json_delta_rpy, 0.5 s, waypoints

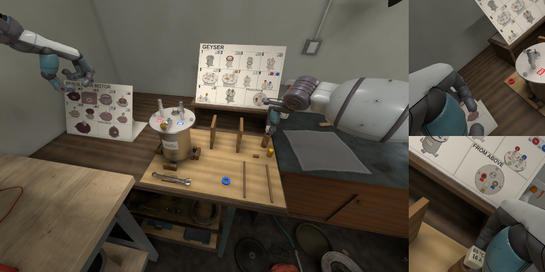R 858 -178 145, 0 1 -100, 100 0 0, 23, tips 22 28 153, 23 88 155, 9 54 93. L 631 510 371, 0 0 -100, -98 20 0, 11, tips 24 -36 134, 26 -80 136, 9 -54 93. Base. Head 11 40. Camera 228 16 576, 76 14 -64, 19 -98 0

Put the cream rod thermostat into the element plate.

{"right": {"position": {"x": 0.1, "y": -0.1, "z": 0.2}, "grip": 0.11, "thumb": {"thumb_x": 0.1, "thumb_y": 7.7, "thumb_z": 0.0}, "index": {"index_x": 1.1, "index_y": -6.9, "index_z": 0.0}, "middle": {"middle_x": -0.1, "middle_y": -0.2, "middle_z": -0.5}}, "left": {"position": {"x": 0.0, "y": 0.0, "z": -0.1}, "thumb": {"thumb_x": 0.0, "thumb_y": -0.1, "thumb_z": 0.0}, "index": {"index_x": 0.5, "index_y": 0.2, "index_z": 0.0}, "middle": {"middle_x": 0.0, "middle_y": -0.5, "middle_z": -0.5}}}
